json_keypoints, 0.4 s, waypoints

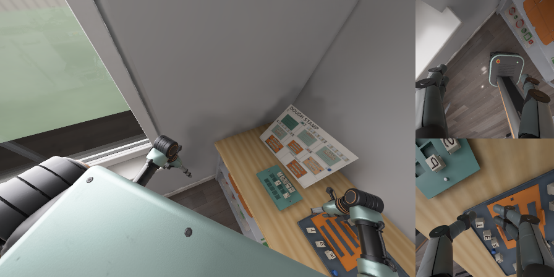R 419 -425 96, -1 -2 -100, 37 -93 1, 29, tips 0 -24 146, 12 22 147, -12 23 146. L 323 292 153, 0 0 -100, 0 -100 0, 126, tips 0 75 145, 12 -74 147, -12 -74 147. Base. Camera 120 31 844, 54 23 -81, 39 -92 0
{"right": {"points": [420.5, -422.2, 216.0, 410.2, -401.7, 95.7, 428.2, -447.5, 96.4], "thumb": [0.0, -23.7, 145.7], "index": [11.5, 22.5, 146.5], "middle": [-11.5, 22.7, 146.4]}, "left": {"points": [323.0, 292.3, 273.2, 322.5, 219.0, 153.4, 322.6, 365.1, 153.1], "thumb": [0.0, 75.1, 145.5], "index": [11.5, -74.1, 146.5], "middle": [-11.5, -74.1, 146.5]}, "base": [0.0, 0.0, 0.000]}

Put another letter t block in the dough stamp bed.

{"right": {"points": [420.1, -423.8, 215.7, 409.8, -403.1, 95.5, 427.5, -448.7, 96.0], "thumb": [0.0, -23.8, 145.6], "index": [11.5, 22.6, 146.5], "middle": [-11.5, 22.4, 146.3]}, "left": {"points": [321.9, 290.7, 273.9, 321.8, 217.6, 154.0, 321.8, 363.7, 153.8]}, "base": [21.9, 26.8, -0.092]}
